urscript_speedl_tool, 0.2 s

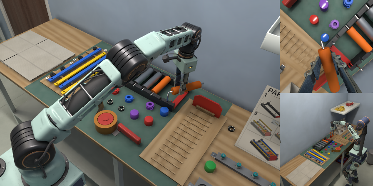R 198 755 806, 0 100 0, -37 0 93, 34. Base. Camera 924, 2 70 71, 100 -2 0

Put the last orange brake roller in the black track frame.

speedl(in_tool([0.010, 0.099, 0.002, 0.03, -0.03, -0.69]), a=5)
rq_move(209)
set_base([0.000, 0.000, 0.00])
